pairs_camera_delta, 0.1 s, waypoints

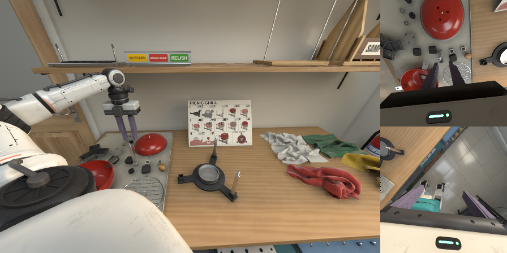R 308 128 24, 0 87 50, 64 38 -66, 128. L -277 46 588, 0 87 49, 100 -1 0, 35. Base. Head 50 30. Camera 1381, 0 -87 -50

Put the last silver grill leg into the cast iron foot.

R: position x=+0 y=+0 z=+0 | L: position x=-16 y=+7 z=+11 rotation rx=+0.5 ry=-2.0 rz=-0.6 | base forward=+1 left=+0 turn_left=+0.0 | head pan=-0.5 tilt=-0.1
